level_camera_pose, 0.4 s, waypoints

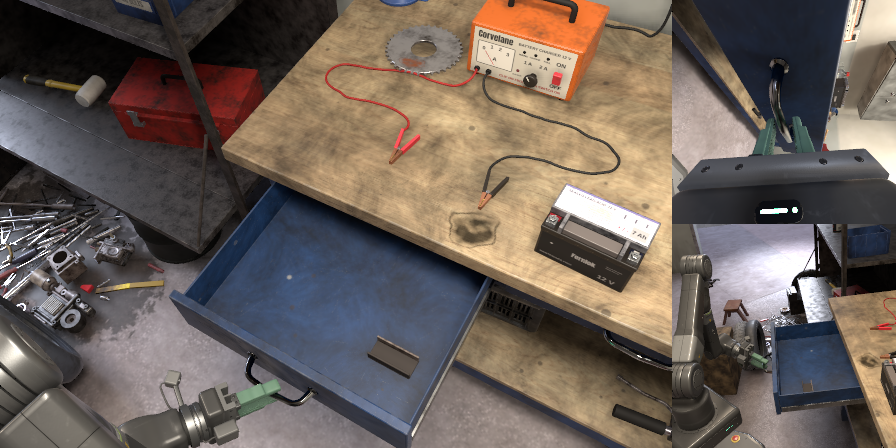R -207 976 329, 85 27 45, 23 -96 14, 24. Camera 1026, -8 82 56, 100 10 0
R448744332585527545523404514024

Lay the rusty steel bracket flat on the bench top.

R447744332585528545525404513031
